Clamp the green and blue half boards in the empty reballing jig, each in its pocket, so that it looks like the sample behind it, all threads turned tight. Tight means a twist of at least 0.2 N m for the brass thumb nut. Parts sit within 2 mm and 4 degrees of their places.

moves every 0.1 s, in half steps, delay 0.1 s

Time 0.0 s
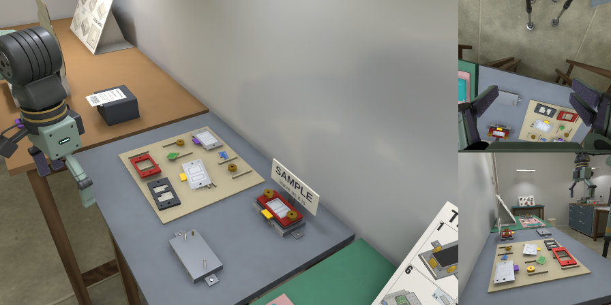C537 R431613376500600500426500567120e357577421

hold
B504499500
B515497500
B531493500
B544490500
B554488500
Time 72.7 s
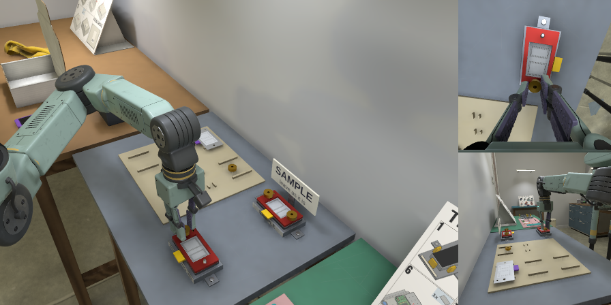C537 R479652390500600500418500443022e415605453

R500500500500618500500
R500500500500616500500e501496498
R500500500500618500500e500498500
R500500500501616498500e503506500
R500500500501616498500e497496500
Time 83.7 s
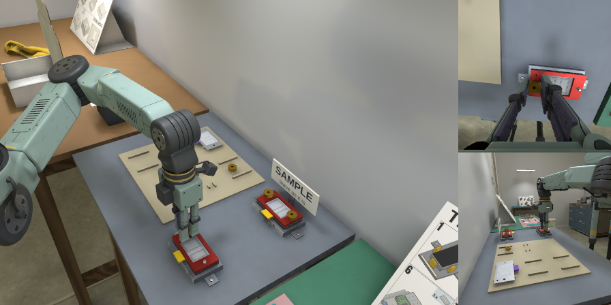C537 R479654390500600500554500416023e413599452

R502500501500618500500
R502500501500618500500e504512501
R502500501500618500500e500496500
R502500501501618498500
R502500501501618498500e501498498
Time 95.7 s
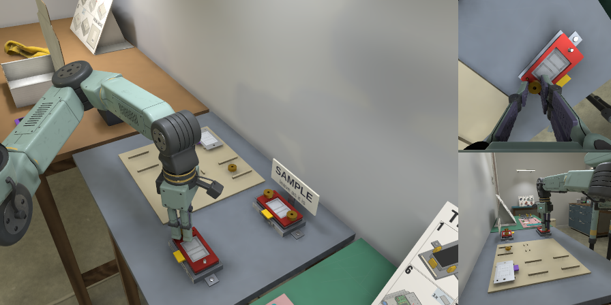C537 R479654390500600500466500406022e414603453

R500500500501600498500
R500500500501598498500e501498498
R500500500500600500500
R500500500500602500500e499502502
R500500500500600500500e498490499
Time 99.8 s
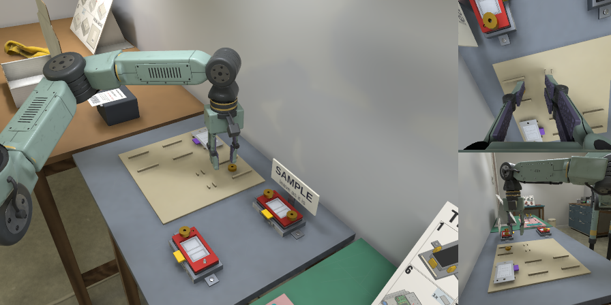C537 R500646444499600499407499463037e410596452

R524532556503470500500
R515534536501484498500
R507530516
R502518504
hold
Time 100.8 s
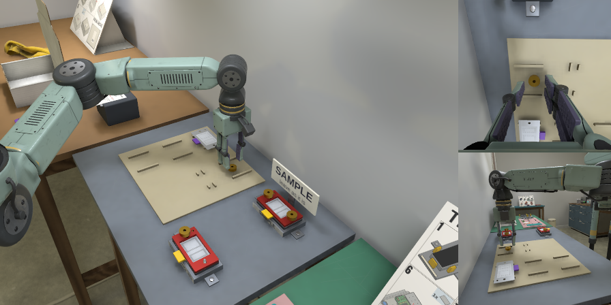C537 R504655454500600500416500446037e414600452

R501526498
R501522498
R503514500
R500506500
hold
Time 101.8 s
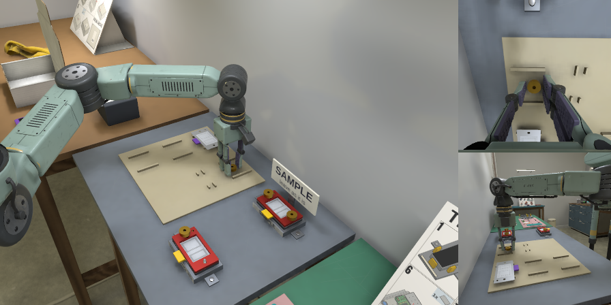C537 R505660454500600500416500446027e414603453

hold
hold
R500500500500500500492
hold
hold
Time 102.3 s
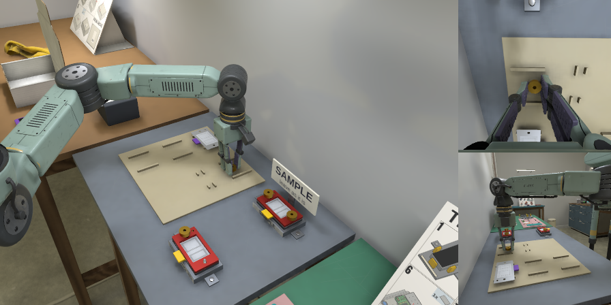C537 R505660454500600500416500446023e414603453

hold
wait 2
R500480500
R501458496500496500500
R498438477500482500500
R493434458500464500500
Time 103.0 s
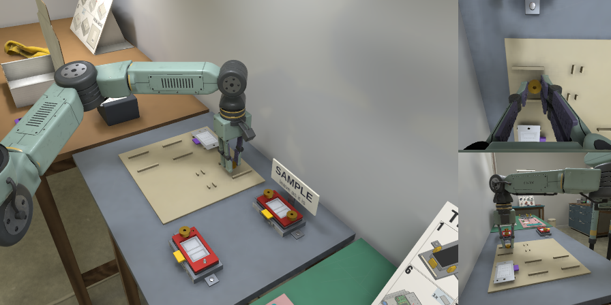C537 R505656454500600500417500445023e414601452

R489446441500446500500
R488466433499434502500
R489484431499428502500
R490492430499424502500
R489498431497426500500
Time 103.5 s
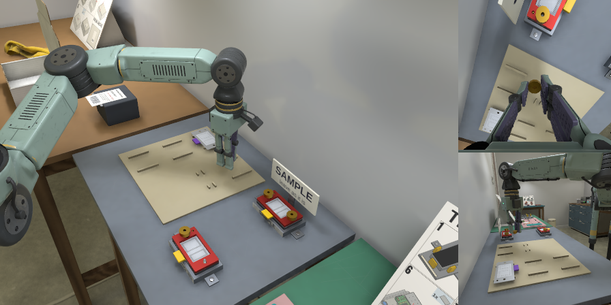C537 R502644439500600501454501411023e413591450

R489500429498426499500e500490497
R488500430500424500500e504504501
R489500431497424500500e507498498
R489500431497424500500e511504499
R489498429500424500500e514496496
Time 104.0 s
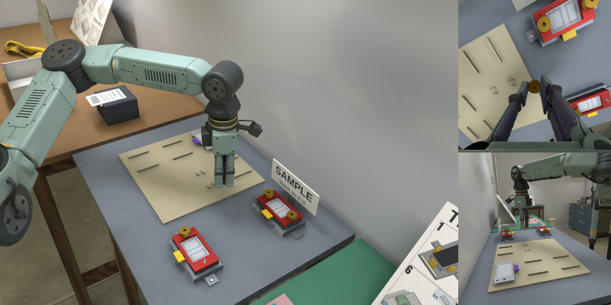C537 R499644420500600500520500402023e413587449

R489500431500424500500e518500497
R489500431499424502500e521500497
R488502430497424500500e521496494
R488502430499424502500e525502495
R488500430500424500500e529500493
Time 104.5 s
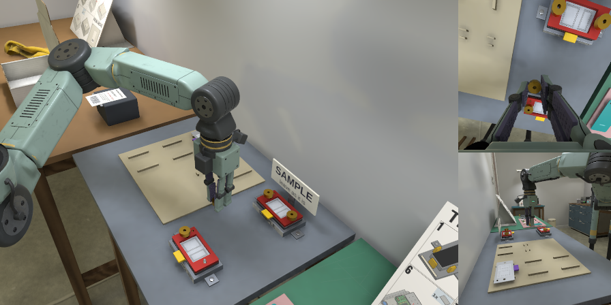C537 R496644402500600500578500438023e418587448

R489502431500426500500e534508494
R489504429498426499500e534496487
R489510426497430500500e534484481
R489514429499444502500e541498485
R488520433499460502500e546516488
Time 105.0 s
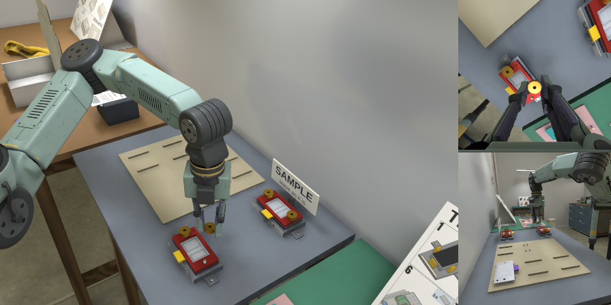C537 R493645383500600501600500500023e426585444

R493526452500478500500e531512494
R494526472498490499500e517508496
R498514490
hold
R500500500
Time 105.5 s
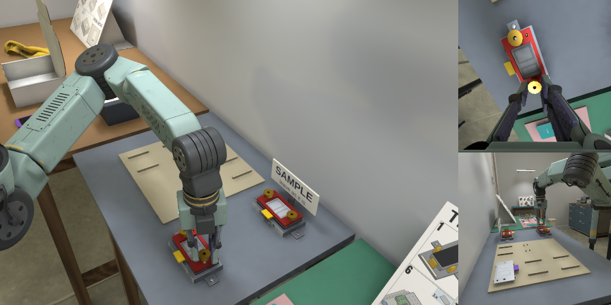C537 R491651372500600500598500520023e434588442

hold
hold
R500504500
R500508500
R500508500
R500508500
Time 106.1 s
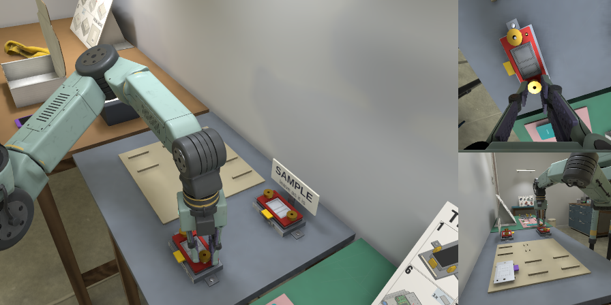C537 R491652372500600500598500520023e434588442

R500508500
R500508500
hold
R500500500
hold
hold
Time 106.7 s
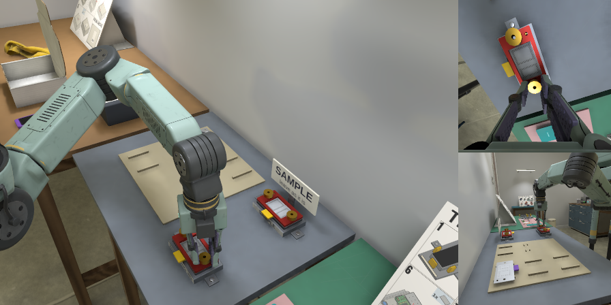C537 R491653372500600500598500520022e434589442

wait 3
R500500500500508500490
R500500500500548500500
R500500500500592500500
R500500500500614500500
R500500500500618500500e513542506
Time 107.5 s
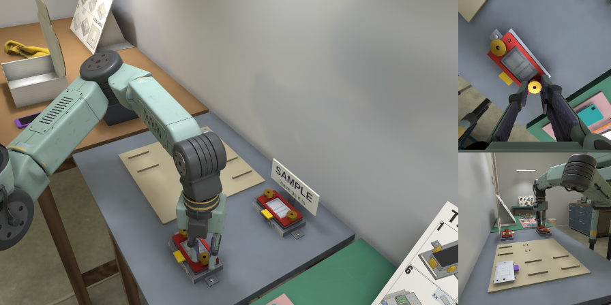C537 R491653372500600500597500476022e435592443

R500500500500616500500
R500500500500616500500
R500500500500618500500e513544503
R500500500500618500500
R500500500500620500500
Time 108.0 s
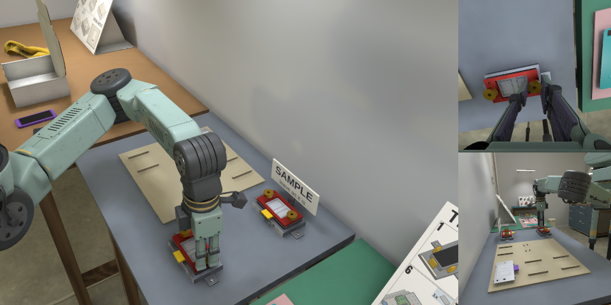C537 R491653372500600500525500403022e438602445

R500500500500618500500e501498498
R500500500500616500500
R500500500500616500500
R500500500500616500500e497492500
R500500500500618500500
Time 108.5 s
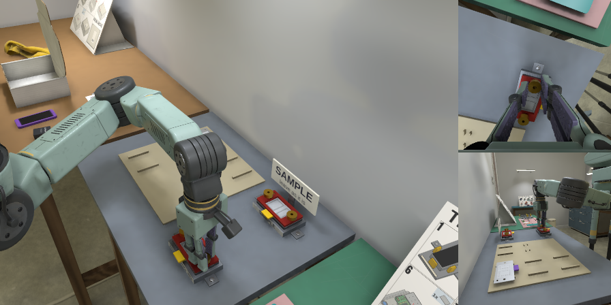C537 R491653372500600500426500433022e439607445

R501500498500616500500e502506501
R500500500500618500500e497492500
R500500500500616500500
R500500500500618500500e500502500
R500500500500620500500e497490500
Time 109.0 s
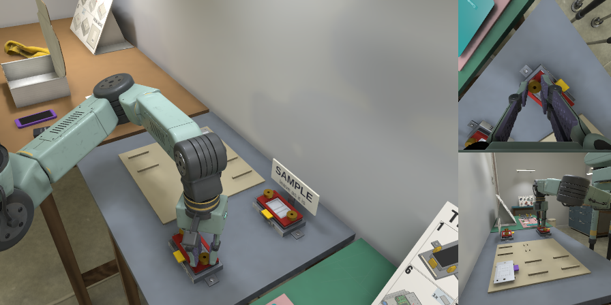C537 R491653372500600500406500533022e439605445

R500500500500616500500
R500500500500616500500e504518501
R500500500500616500500e501498498
R500500500500616500500e497492500
R500500500500618500500
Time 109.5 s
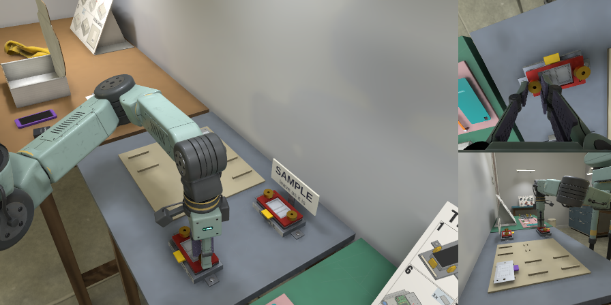C537 R491653372500600500485500599022e439606445

R500500500500616500500
R500500500500612500510
R500500500500574500500
R500500500500528500500
R500500500500462500500
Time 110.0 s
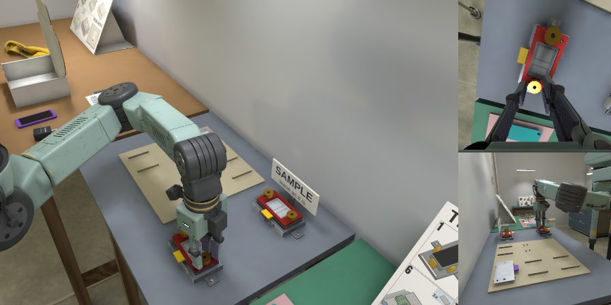C537 R491653372500600500565500576032e440611445

R500500500500410500500
R500500500500386500500
R500500500500380500500
R500500500500384500500
R500500500500382500500
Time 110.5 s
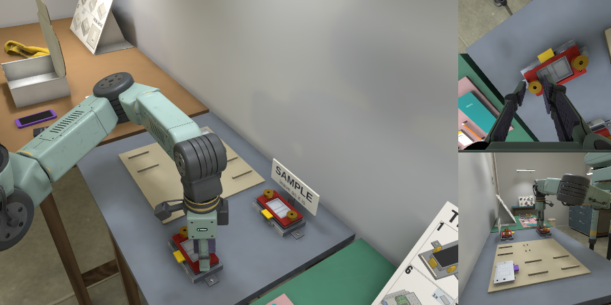C537 R491654372500600501485499599032e439605445

R500500500498380499500
R500500500498380499500
R499500502500382500500
R500500500499382502500
R500498500500382500500
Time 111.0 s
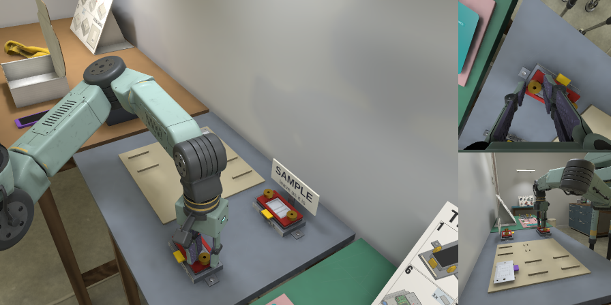C537 R491654372500600501405500533032e436595444

R500500500500380500500
R500500500500382500500e498494499
R500500500500382500500e502504501
R500500500498382499500e500510503
R500500500500384500500e497496500
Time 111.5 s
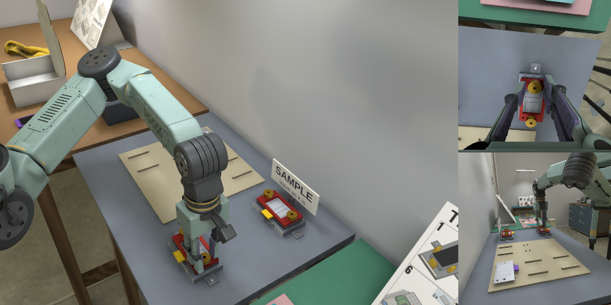C537 R491654372500600500428500431032e435589442

R500500500500382500500e502504501
R500500500500382500500e498496499
R500500500500384500500e498498499
R500500500500380500500e500500500
R500500500500382500500e502504501
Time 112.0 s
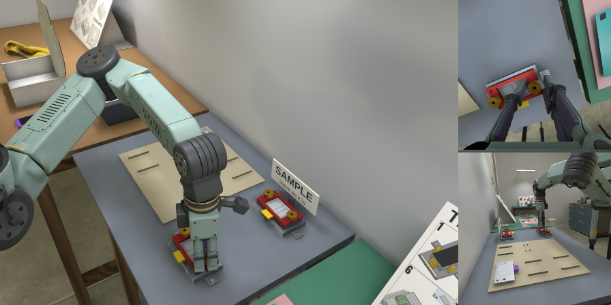C537 R491654372500600500527500404032e434589442

R500500500500380500500e502504501
R500500500500382500500e500494497
R500500500500380500500e501500498
R500500500500382500500e497490497
R500500500500390500484
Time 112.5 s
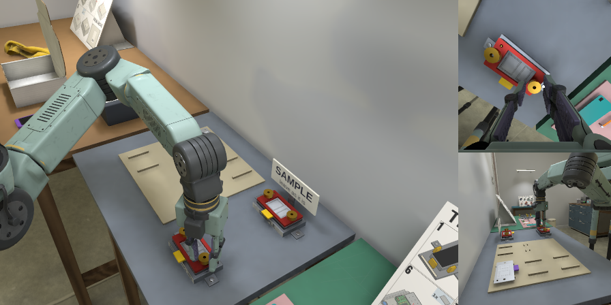C537 R491654372500600500598500479032e434589442

R500500500500428500500
R500500500499470502500
hold
hold
hold
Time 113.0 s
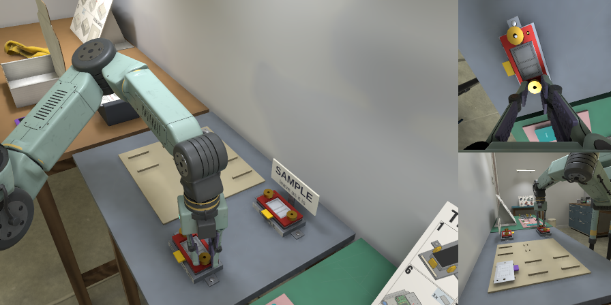C537 R491654372500600500597501523023e433584441

hold
R500500500501548498490e506524508
R500500500501596498500
R502500501500614500500
R502500501500618500500
